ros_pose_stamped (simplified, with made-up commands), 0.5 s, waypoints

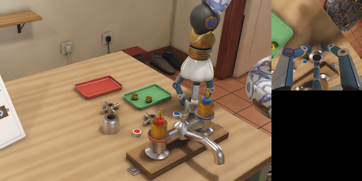R 406 -45 20, 1 0 -100, -43 90 0, 38, tips 0 -26 146, 23 13 146, -24 13 146. Camera 970 633 556, -42 -76 -50, -88 47 4
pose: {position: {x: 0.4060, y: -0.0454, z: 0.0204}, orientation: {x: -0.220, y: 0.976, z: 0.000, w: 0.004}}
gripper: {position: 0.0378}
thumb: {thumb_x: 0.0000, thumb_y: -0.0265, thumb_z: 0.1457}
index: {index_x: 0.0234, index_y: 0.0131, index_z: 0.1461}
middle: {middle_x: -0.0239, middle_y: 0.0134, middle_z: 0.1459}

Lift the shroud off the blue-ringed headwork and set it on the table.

pose: {position: {x: 0.4061, y: -0.0454, z: 0.0304}, orientation: {x: -0.218, y: 0.976, z: 0.001, w: 0.002}}
gripper: {position: 0.0424}
thumb: {thumb_x: 0.0000, thumb_y: -0.0297, thumb_z: 0.1461}
index: {index_x: 0.0247, index_y: 0.0143, index_z: 0.1464}
middle: {middle_x: -0.0252, middle_y: 0.0146, middle_z: 0.1461}
